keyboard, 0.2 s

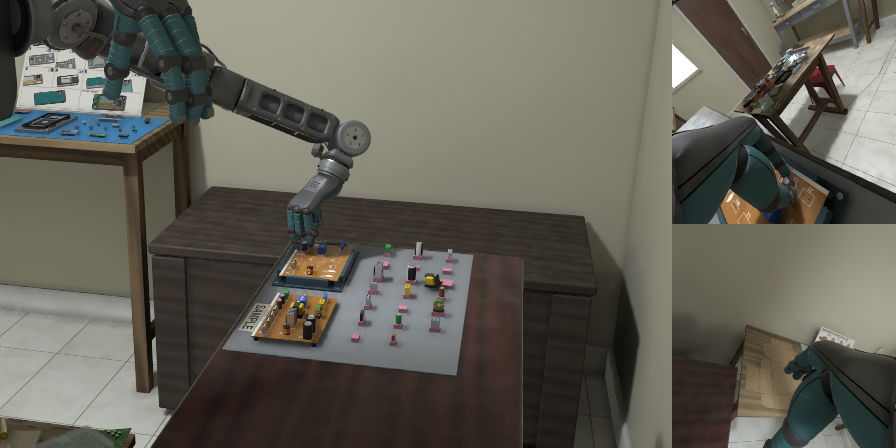R -159 175 814, 0 100 0, 78 0 -62, 96, tips 15 -12 123, 21 106 124, 4 106 125, -13 107 122. L -48 652 1695, -2 100 -2, 66 3 75, 5, tips 14 -33 124, 16 -60 125, 7 -45 63, -10 -43 55. Base. Camera 682, 1 34 94, 100 -2 0

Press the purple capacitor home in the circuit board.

L> r4 i1 q1 index 0 -1 0 middle 0 0 4 ring 0 3 6
